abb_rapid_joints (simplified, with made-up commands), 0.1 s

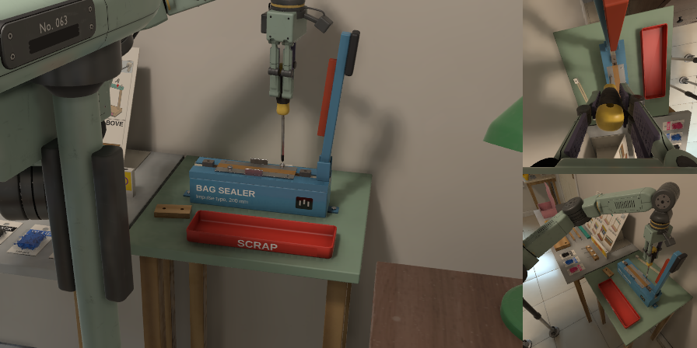R joints -24 108 77 74 77 106 40, 785 -153 250, 2 0 -100, -100 6 -2, 30. Torso joints 611. Base. Camera -449 -498 642, 87 27 -41, 31 -95 3
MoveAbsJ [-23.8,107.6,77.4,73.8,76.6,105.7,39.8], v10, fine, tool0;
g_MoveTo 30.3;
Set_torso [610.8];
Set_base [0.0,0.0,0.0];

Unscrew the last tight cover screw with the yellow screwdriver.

MoveAbsJ [-24.1,106.3,75.6,74.7,78.0,106.6,68.0], v80, fine, tool0;
g_MoveTo 0.1;
